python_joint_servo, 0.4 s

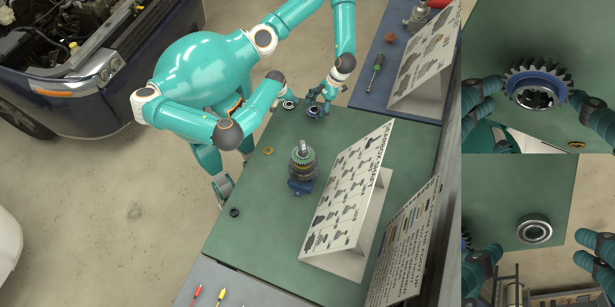R joints 120 7 -83 103 96 -53 -90, 176 241 875, -29 34 -89, -86 -51 9, 67, tips 0 -42 146, 12 42 147, -12 41 147. L joints 74 114 -78 133 -59 56 3, 267 316 837, -21 -40 -89, 94 -33 -7, 65, tips 0 37 145, 12 -40 147, -12 -49 147. Torso joints 414. Base. Camera 984 -316 1907, -57 19 -80, 54 82 -19
right.servo_j([2.099, 0.123, -1.454, 1.806, 1.683, -0.923, -1.572])
right.gripper.move(0.067)
right.move_thumb(0.000, -0.042, 0.146)
right.move_index(0.012, 0.042, 0.147)
right.move_middle(-0.012, 0.041, 0.147)
left.servo_j([1.289, 1.993, -1.368, 2.313, -1.034, 0.978, 0.044])
left.gripper.move(0.065)
left.move_thumb(0.000, 0.037, 0.145)
left.move_index(0.012, -0.040, 0.147)
left.move_middle(-0.012, -0.049, 0.147)
torso.move(0.414)
base.move(0.000, 0.000, 0.000)

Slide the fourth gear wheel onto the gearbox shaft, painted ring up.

right.servo_j([2.094, 0.401, -1.382, 2.014, 1.787, -0.988, -1.645])
right.move_index(0.012, 0.042, 0.146)
right.move_middle(-0.012, 0.042, 0.146)
left.servo_j([1.448, 1.927, -1.178, 2.305, -0.934, 1.161, 0.321])
left.gripper.move(0.050)
left.move_thumb(0.000, 0.022, 0.142)
left.move_index(0.012, -0.020, 0.144)
torso.move(0.415)
